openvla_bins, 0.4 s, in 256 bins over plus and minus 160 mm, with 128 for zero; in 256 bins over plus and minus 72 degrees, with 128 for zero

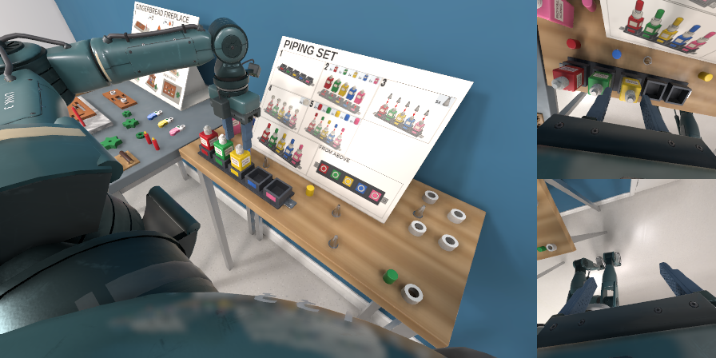R 415 209 63, 0 70 72, 75 48 -46, 110. L -73 -96 556, 0 70 71, 74 48 -47, 51. Base. Camera 433, 0 -70 -72

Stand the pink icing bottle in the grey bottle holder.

128 128 128 128 128 128 255 113 74 166 128 130 131 118 128 128 128
